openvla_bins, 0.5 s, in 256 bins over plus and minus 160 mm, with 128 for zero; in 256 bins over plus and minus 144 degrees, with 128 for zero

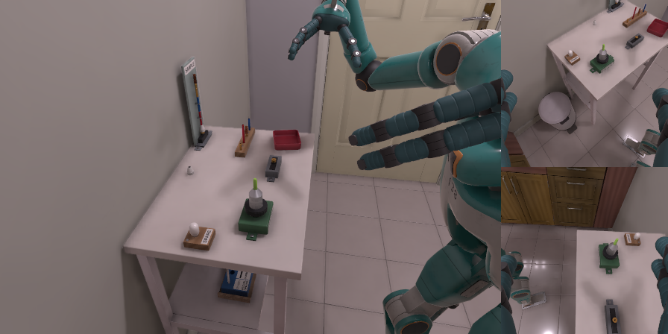R 169 -255 733, -22 93 -31, -98 -19 10, 126, tips 0 -75 146, 12 74 147, -12 74 147. L 165 -38 320, -50 17 85, 80 -29 53, 126, tips 0 75 145, 12 -74 147, -12 -74 147. Base. Camera 584, -4 -81 -58

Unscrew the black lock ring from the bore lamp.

128 128 128 128 128 128 255 128 128 128 128 128 128 128 128 128 128 128 128 128 128 128 255 128 128 128 128 128 128 128 128 128 182 138 128
